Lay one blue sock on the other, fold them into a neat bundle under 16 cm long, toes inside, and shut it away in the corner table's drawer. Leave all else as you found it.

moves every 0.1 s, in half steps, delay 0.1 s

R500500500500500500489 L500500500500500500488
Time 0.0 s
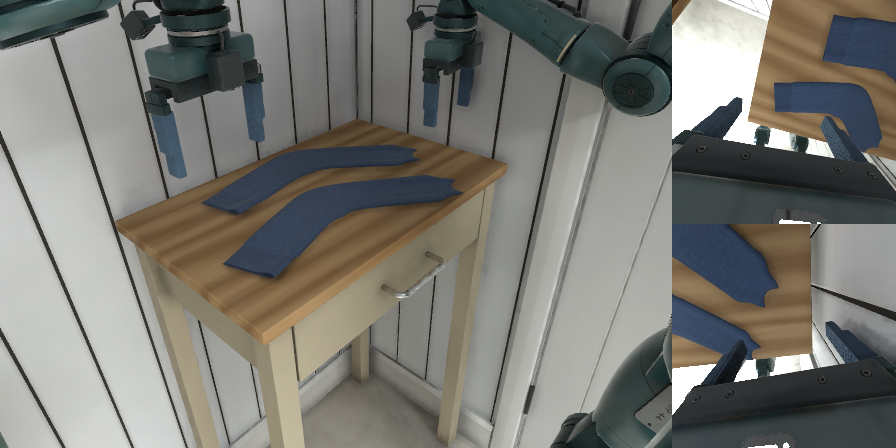C532 R544577457500600499562500578110e597548410 L462561386501600499563500578110e463499311

R489502502502504504500 L493508507504496505500
R471506505507510507480 L482522517509492513478
R456508505510514511500 L473532523513490517500
R451510507512516515483 L468536527518488521482
R450510508513516513500 L467534529518486521500
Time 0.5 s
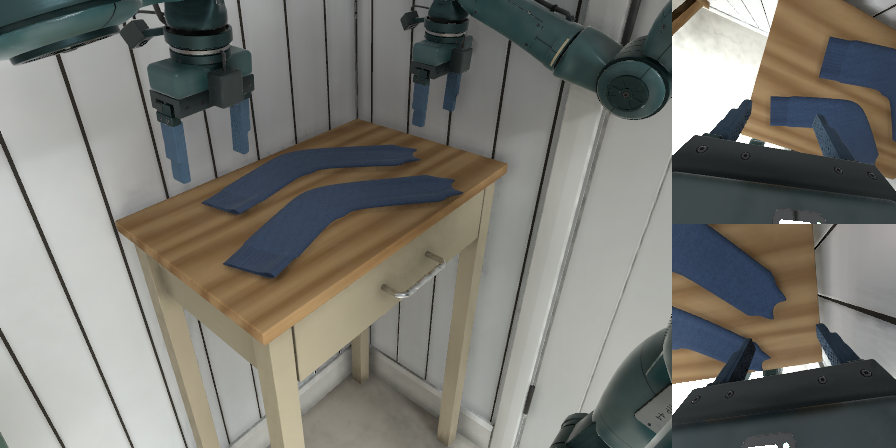C532 R539578457496600504567500574086e594548409 L459565389493600505559501581086e463501312

R450510508513516513483 L468534527517486522481
R450510508512518515500 L467534526517486522500
R450510508512518515482 L467534526518486521482
R450508508513516513500 L468534527518488521500
R450508508513516513484 L467534529517486522484
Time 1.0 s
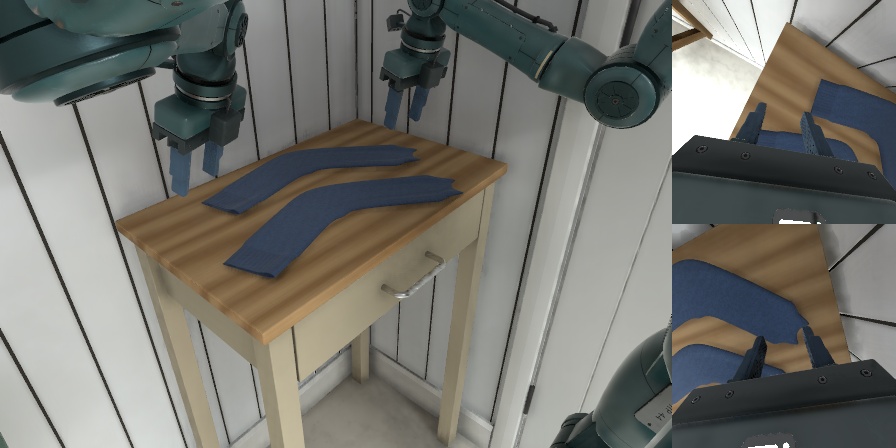C532 R523581460484597518579502561047e588549404 L449575397469593519546497589045e466507313

R452508508512516515500 L468534525517486522500e517518518
R455508507510516514500 L471530524515488521500
R469506504508510510500 L480520516512492515500
R485502502 L493510507
R497500501502502501500
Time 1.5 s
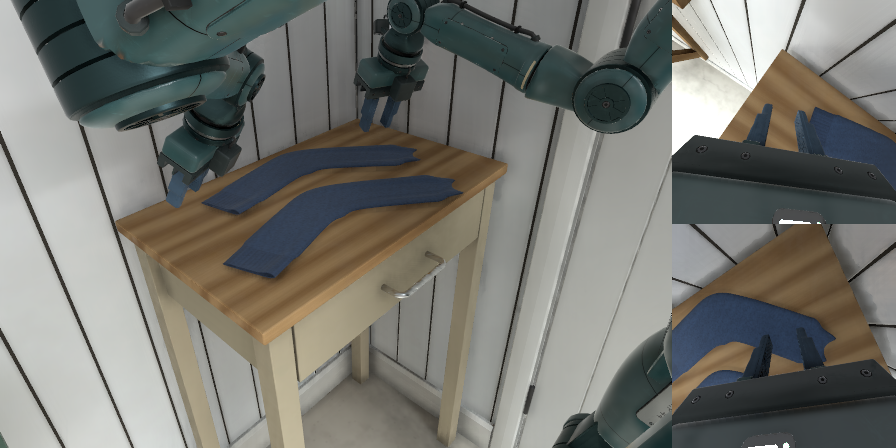C532 R513583462477593529586505551035e583549400 L442583403452584526538493592033e470512318

hold
L500500500
B500502494
B501508479
B502516461
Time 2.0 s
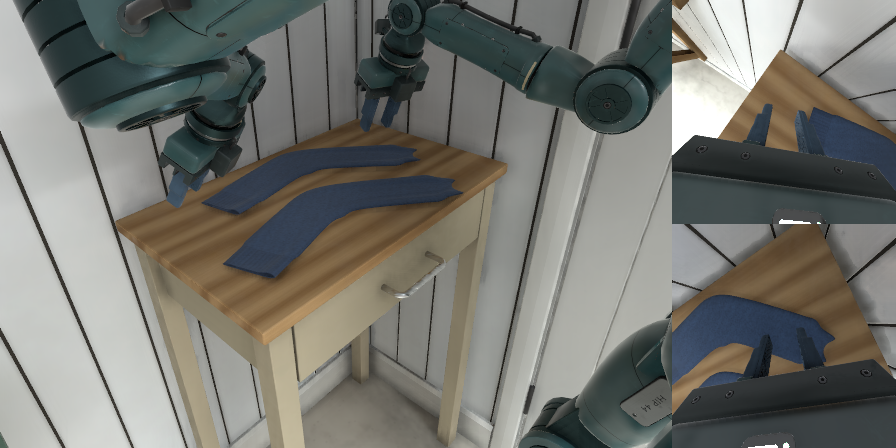C532 R513583462477593530586505550035e583549400 L442583404452584527538493592033e470512318

B503520451
B503519453
B502514465
B501506484
hold
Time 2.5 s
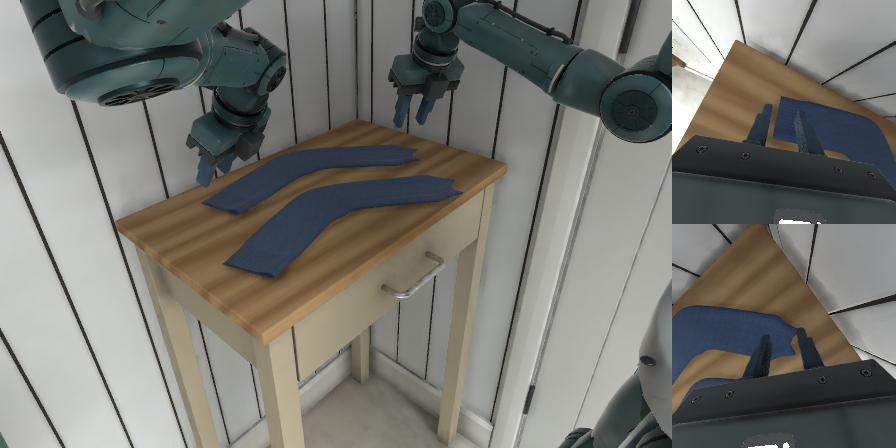C532 R529583464482593533593505536035e588549392 L450583418457584534552493585033e465512329

hold
hold
hold
hold
R500522500 L499520502500502500500
R499544502 L497540501500504500500
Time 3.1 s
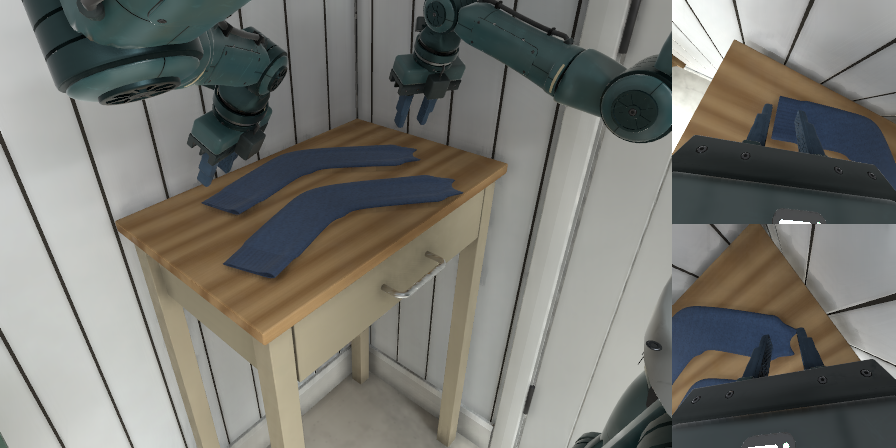C532 R529583464482593533593505536035e588549392 L450583418457584534552493585033e464512329

R497558501 L499554502
R497558501 L497554503500502500500
R500544500500498500500 L499544502500502500500
R500526500500498500488 L500526500500502500489
R494512498 L505512504
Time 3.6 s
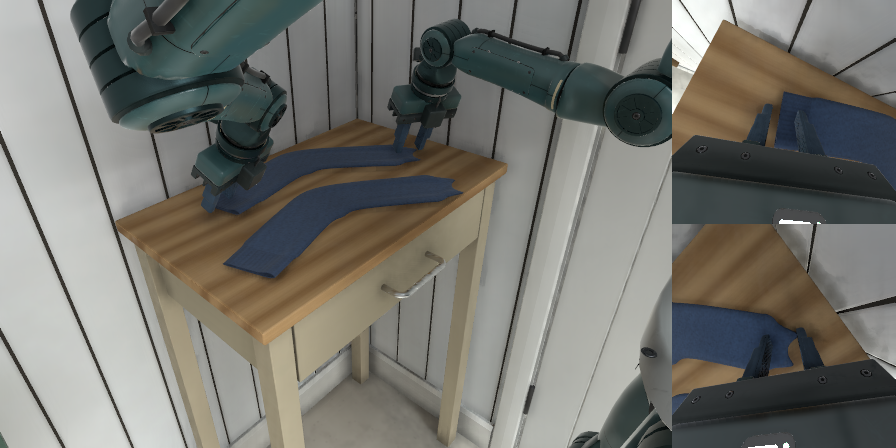C532 R529596465482593533593505536035e589550391 L449595419458584534554493584033e470518331

R489512495500500500490 L507508509500500500480
R487512494498500499490 L509508515
R487512494498500499490 L506508511500500500493
R487512494499500497491 L506510511498500499495
R490512493499500497493 L505510509
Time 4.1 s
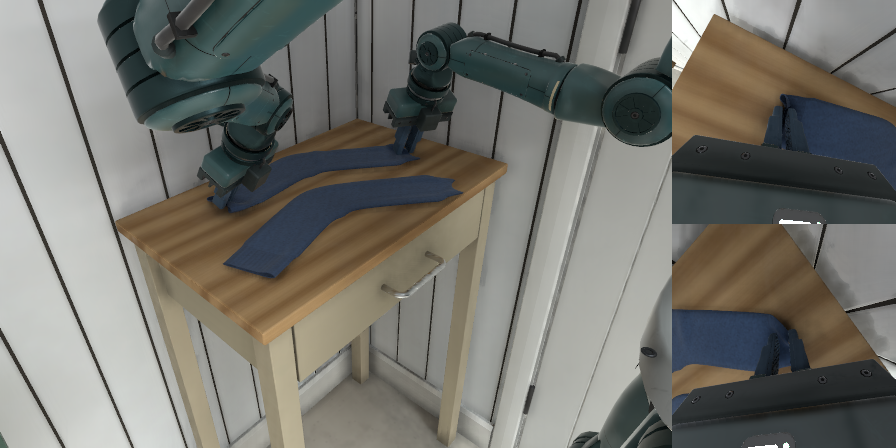C532 R526597464481592534593506537014e587550391 L451596421457583535555492583005e473519333

R493514495498500499495 L506510507
hold
R499514497
hold
R499510497 L501508498
R503496493 L502492494
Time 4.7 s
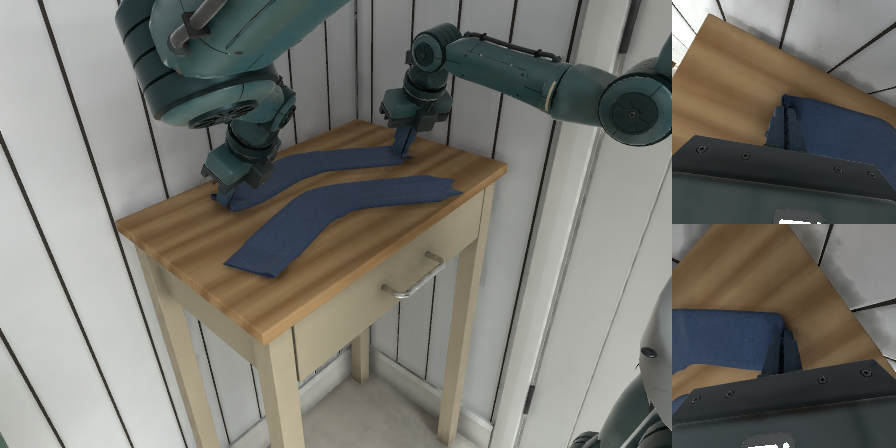C532 R525597463481592534593506537003e586550390 L451596422457583535554493584003e474519335

R506476487 L503474488e468482482
R508452486 L501450483
R509438484 L501440478
R509444484 L502446481
R507458488 L502458486
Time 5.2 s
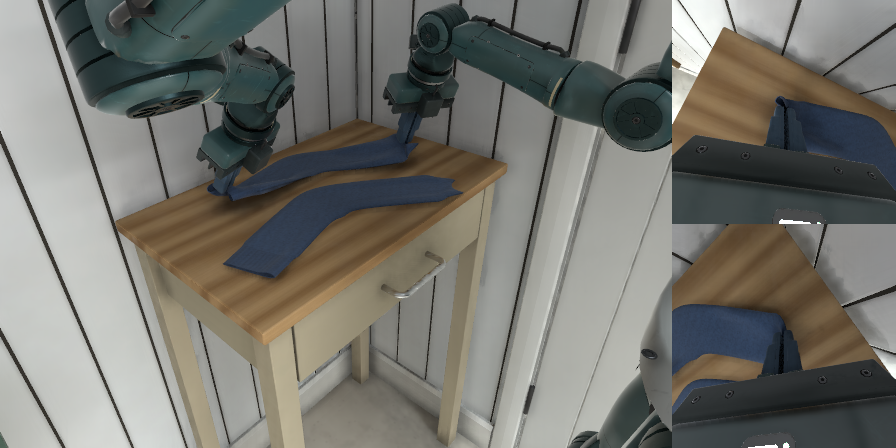C532 R526590461481592533593506537003e588551389 L452588419458584535555493583003e466514330

R504476495 L501474492
hold
R500500500 L500502500500500500500
hold
hold
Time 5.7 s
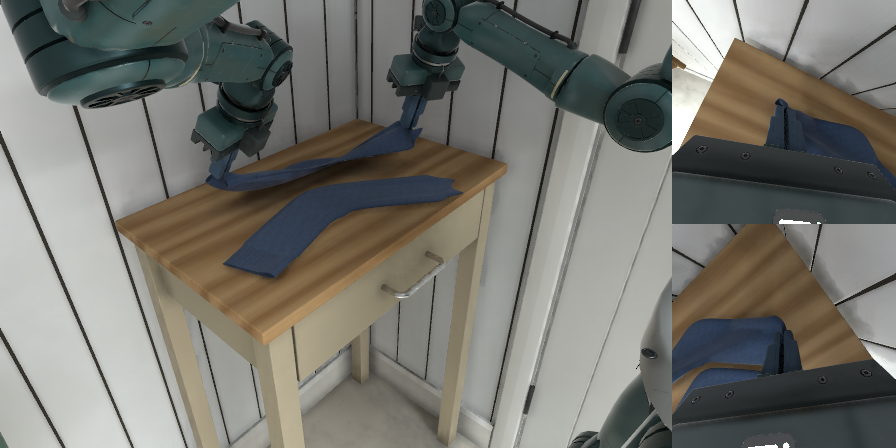C532 R527582459481593533593505537003e588551389 L452581417458584534555493584003e463512327

R506492485500498500500 L507492479499498497500
R513484469500496500500 L517484455497494497500e476492470
R520480452500492500500 L523480431498490495500e467488455
R523482440500490500500 L529482417496488494500e465492444
R520500437501492498500 L530500410496488494500e471502440
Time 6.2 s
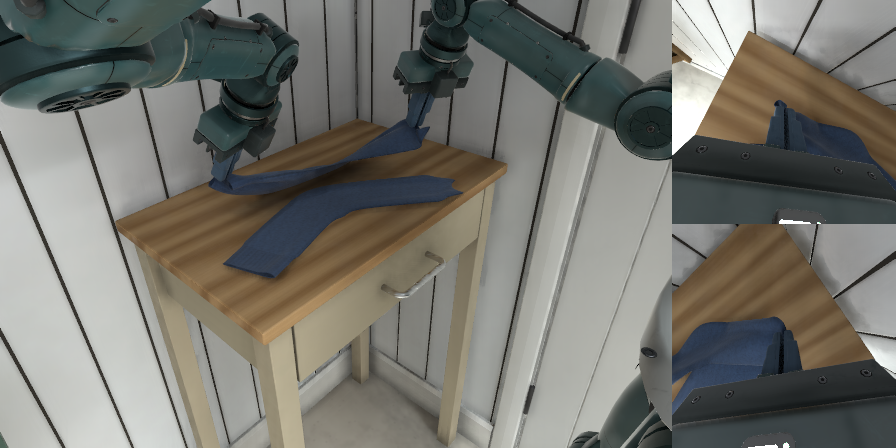C532 R530579453480593532592506540003e591553385 L455578408458585532551493586003e458510321

R514520436500494500500 L528520414496490494500e481512444
R513536445500494500500 L524538428496492494500e491518455
R513544454 L521546440e498520464
R513546464498498499500 L521546455498498499500e502520475
R514546471498498499500 L519546467498498499500
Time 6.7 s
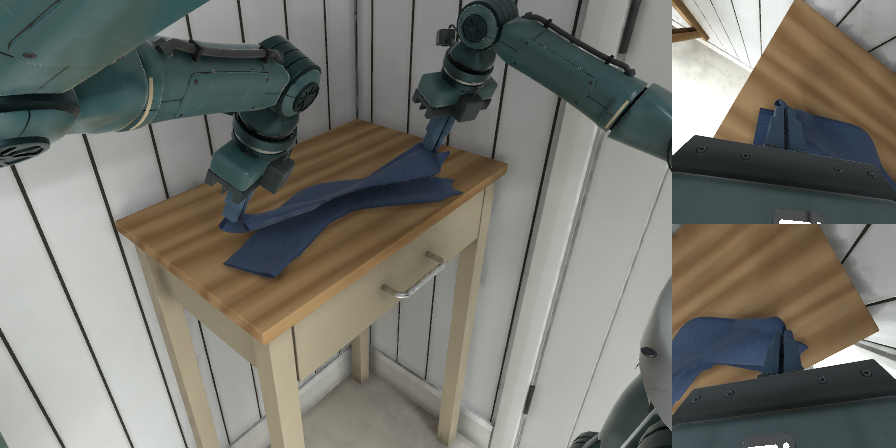C532 R535584437479592532589505545003e600557373 L462584387460588526544493590003e454513307

R517542477 L517542477
R515538480500500500509 L513538480500500500509
R511522489 L508522486
R505506498500500500513 L501506494500500500514
R504500502 L499500497
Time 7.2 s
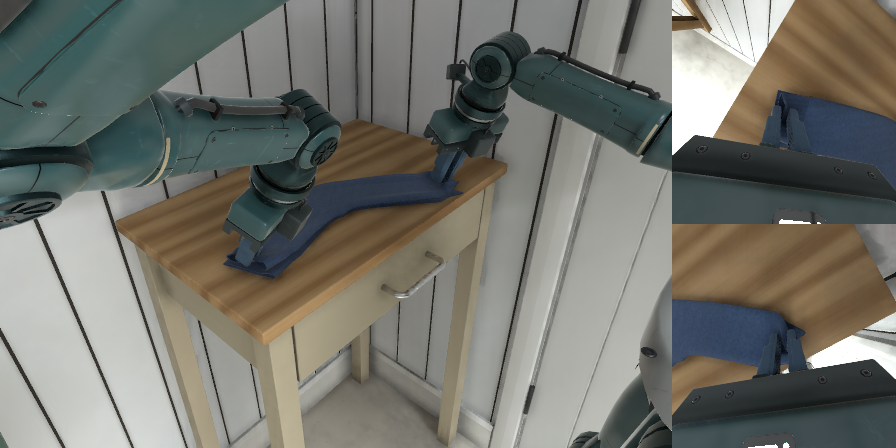C532 R538594431479593531589505546012e606557366 L466594380460588526543493590012e455519304

R506500501500500500508 L496500494500500500507
R520496504 L491496481
R530490511500500500514 L484488465499500497510
R515476511498500504500 L476472450498500490500e471466446
R493464506498500506515 L470456444498502484507
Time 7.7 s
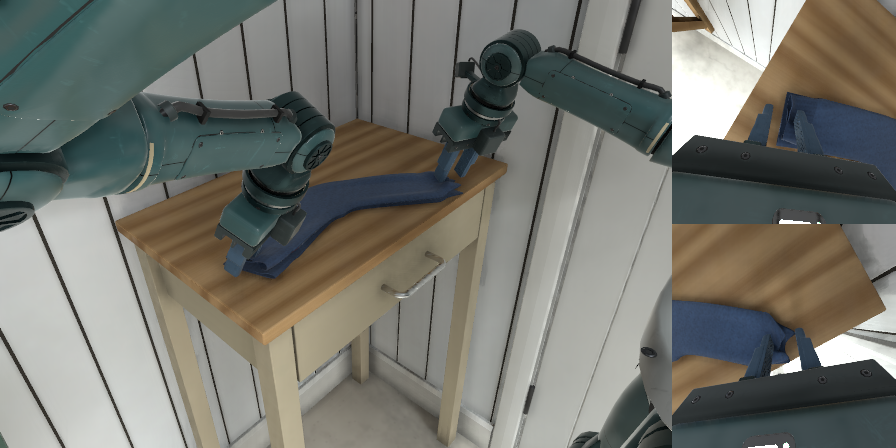C532 R542593432479593531589505546036e609557367 L464593376461588525543493590036e454517299

R477460503498500506500 L473452447496502483500
R473466502498500506500 L481458459496502483500
R482480501 L489476476
L497492492
L500500500
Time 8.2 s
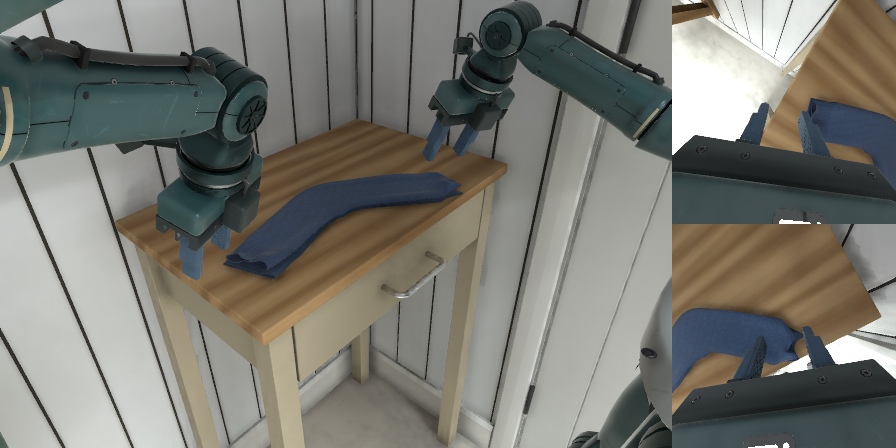C532 R538585433474592529588510545051e605557369 L458582364473593524543489590043e447507284

hold
hold
hold
R503516499
R505534498500502500500
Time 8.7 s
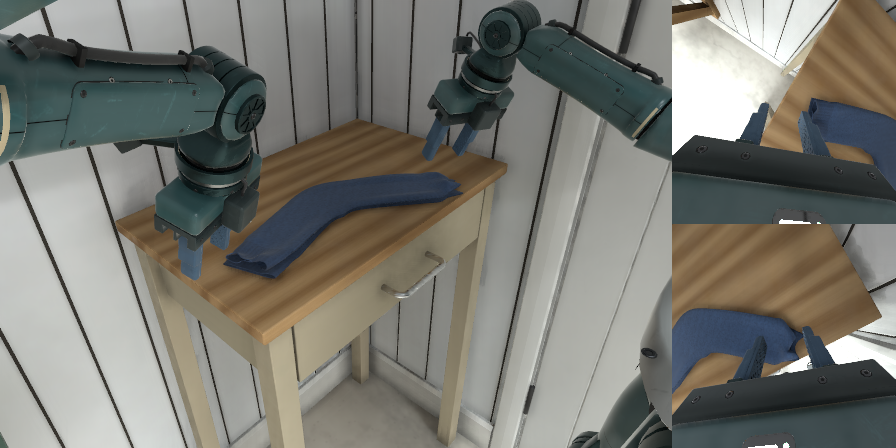C532 R538585433474592529588510545051e605557369 L458582364473593524543490590043e447507284

R507544499500504500500
R505546498
R503536499
R500524500500500500487
R494512498
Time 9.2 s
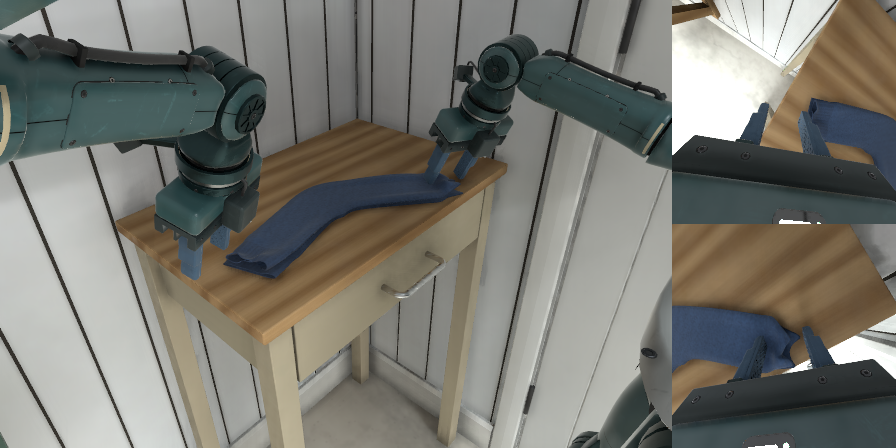C532 R540596433475592530589510544051e607558366 L458582364473593524543490590043e447507284

R488506493500500500477
R482506490
R483506493497500501490
R485506494497500501490
R486506492500500500490
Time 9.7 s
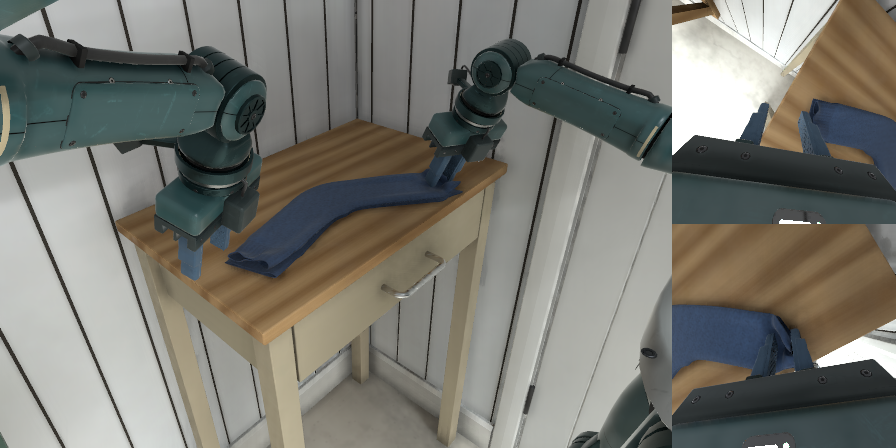C532 R537596432475592530589510544017e606558366 L458582364473593524543490590043e448507284

R486508492500500500492
R486508492498500499495
hold
hold
hold
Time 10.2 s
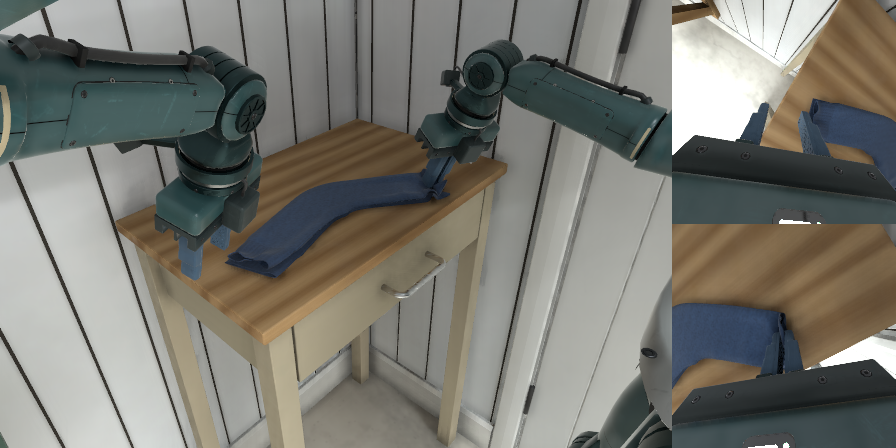C532 R534596430475592530589510543005e603558365 L458582364473593524543490590043e448507284

R493490497501494498500
R485470496501488498500
R466446494501482498500
R445436487502476496500
R426438479504474495500
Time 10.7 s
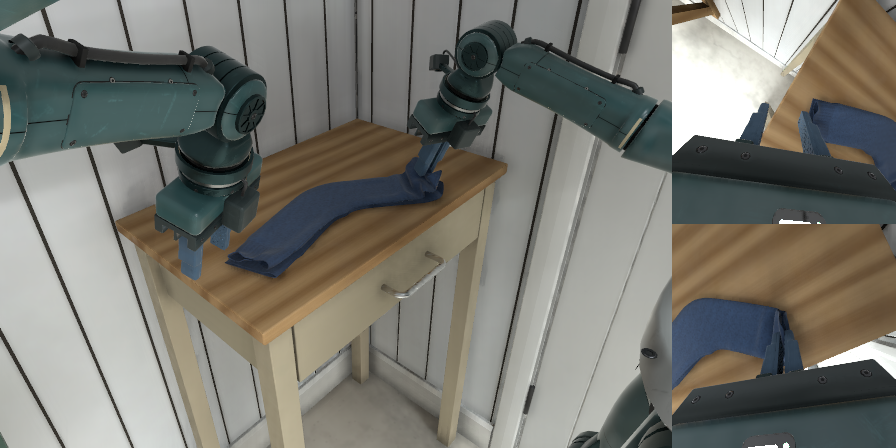C532 R528588429473592528585509553004e601557368 L458582364473593524543490590043e447507284

R416450473504472495500 L500500500
R406470466503472497500
R403490463502474496500
R403504463502476496500
R405510462503476497500e449478522
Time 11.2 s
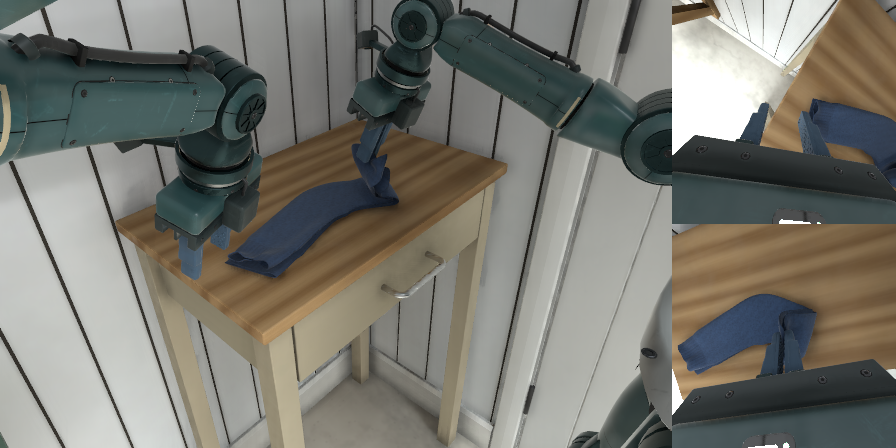C532 R507579421470592524571504571004e585554375 L458582364473593524543490590043e447507284

R413518459503478499500e460478527
R426528460503480499500e463482515
R441536460501482498500
R454538461501486498500e478490501
R467536466502490501500e489492511
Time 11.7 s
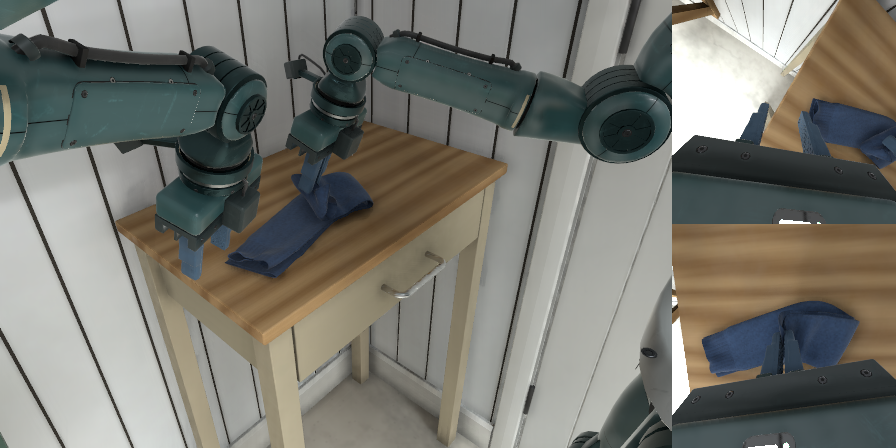C532 R484587409469593520554500584004e573549379 L458582364473593524543490590043e448507284

R475534472500492500508
R483520478
R489504480499498502513
R493498482
R494498482500500500515e498498504
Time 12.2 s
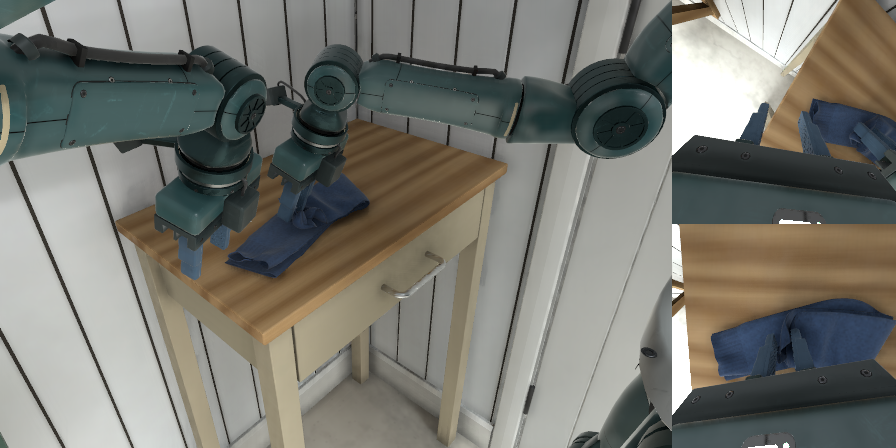C532 R478592403467593519550500586024e570547379 L458582364473593524543490590043e448507284

R494500484
R493500486
R494498489
hold
hold
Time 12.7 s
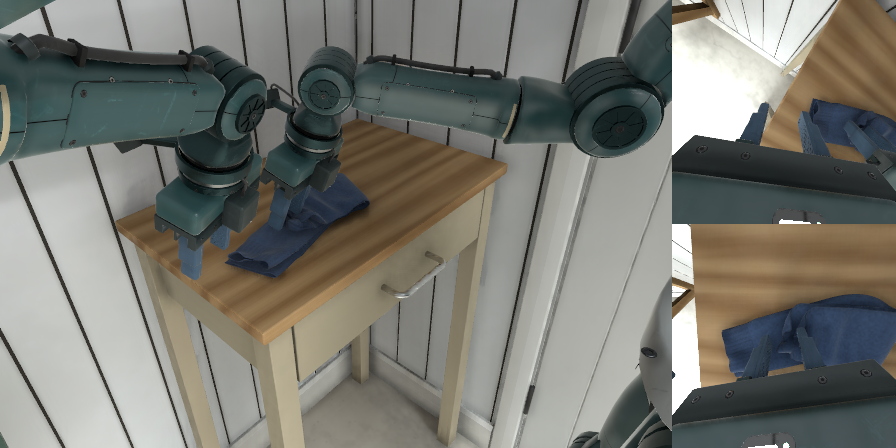C532 R477591399468593519550500586036e569546378 L458582364473593524543490590043e448507284

R504478506
R507454514
R518438534
R529432558
R538446579 L501500503
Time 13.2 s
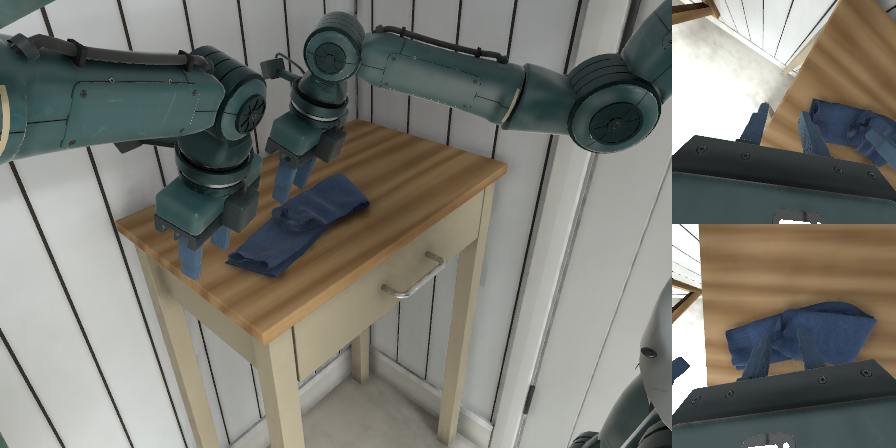C532 R480581404468593519550500586036e569546380 L458582364473593524543489590043e448507284

R544466591 L503500508
R548482597 L506502516
R549488599 L511502524
R549492599 L517504531
R547494598 L519504536
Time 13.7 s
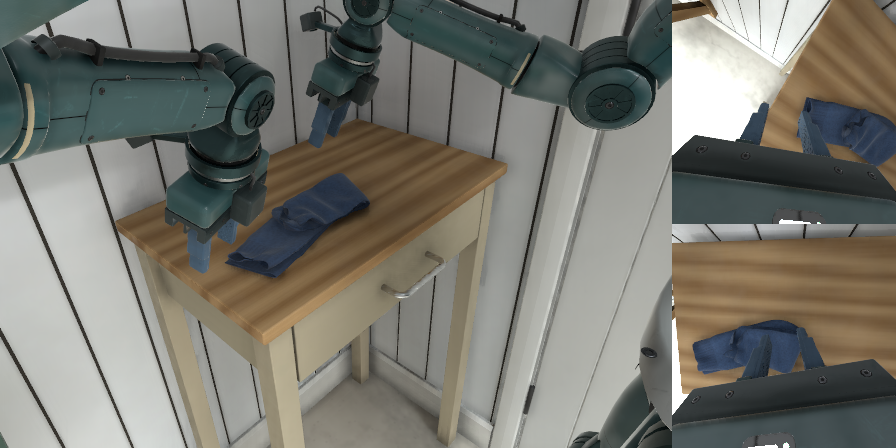C532 R492574430468593519550500587036e576545393 L460582368473593524543489590043e448508287

R549496599 L518502538
R548498597 L517502536e507504540
R543496588 L516502533500502500500
R537498572 L514502528
R521498542 L508502517
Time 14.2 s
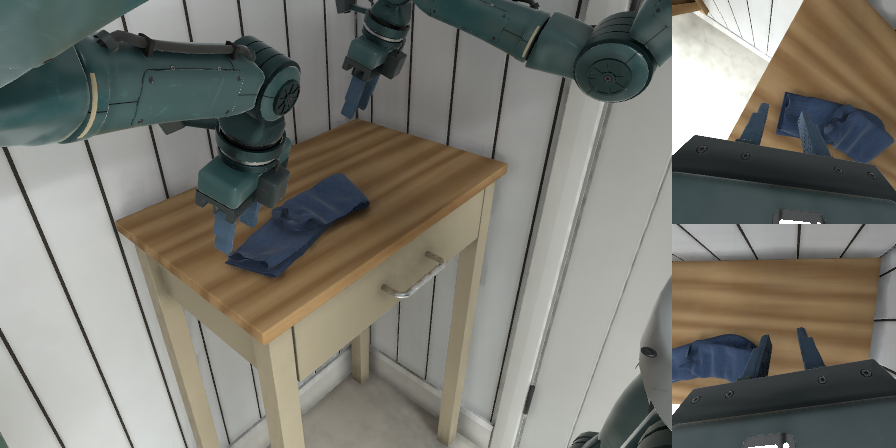C532 R504573455468593519550500587036e583541405 L465583378473593524544490589043e450510298

R507500514
hold
hold
L501518503
L502536505500502500500
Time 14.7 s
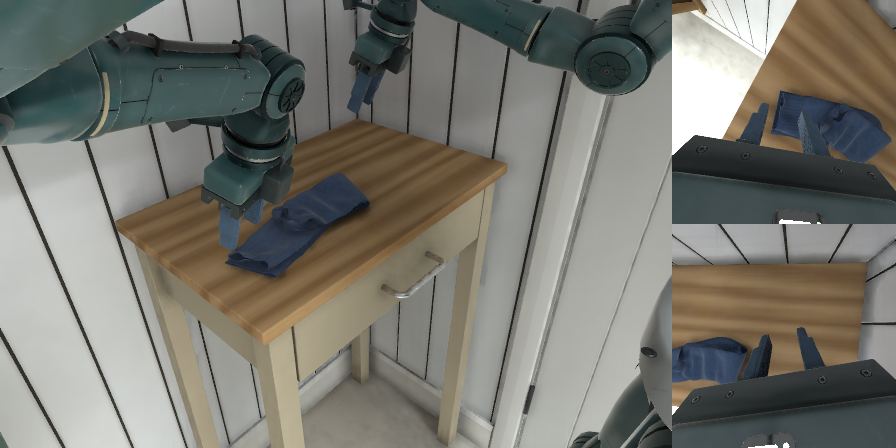C532 R506572459468593519550500586036e584539407 L466584379473593524544490589043e451511300

L504550506
L503552503500502500500
L502540501
L501524503500500500486
L503512508
